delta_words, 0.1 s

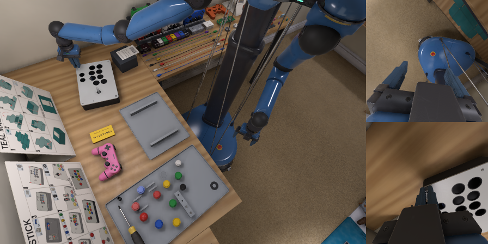R -520 885 813, 0 100 0, 99 0 11, 8. L 427 1024 458, 0 100 0, -89 0 45, 94. Base. Camera 1734, 7 88 47, 100 -8 0

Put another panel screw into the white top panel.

R down 1 near 1 cw 26 close 8 L right 0 B500500500
